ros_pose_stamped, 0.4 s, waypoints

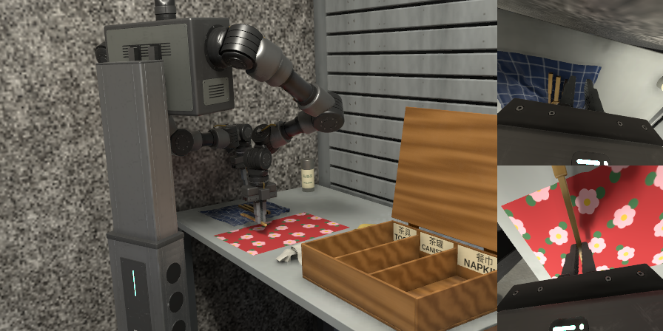R 268 -151 57, 0 0 -100, 90 -43 0, 8. L 579 118 88, 10 -5 -99, 90 -43 11, 18. Base. Camera -1254 -1230 639, 79 58 -21, 58 -81 -6
right_pose: {position: {x: 0.2680, y: -0.1507, z: 0.0568}, orientation: {x: -0.847, y: -0.532, z: 0.001, w: 0.002}}
right_gripper: {position: 0.0079}
left_pose: {position: {x: 0.5791, y: 0.1184, z: 0.0876}, orientation: {x: 0.844, y: 0.534, z: 0.029, w: 0.045}}
left_gripper: {position: 0.0179}
base: {forward: 0.0000, left: 0.0000, turn_left: 0.000}

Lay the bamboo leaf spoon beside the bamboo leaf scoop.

right_pose: {position: {x: 0.4023, y: -0.0578, z: 0.0597}, orientation: {x: -0.844, y: -0.536, z: -0.002, w: 0.001}}
right_gripper: {position: 0.0000}
left_pose: {position: {x: 0.5791, y: 0.1183, z: 0.0876}, orientation: {x: 0.844, y: 0.534, z: 0.029, w: 0.045}}
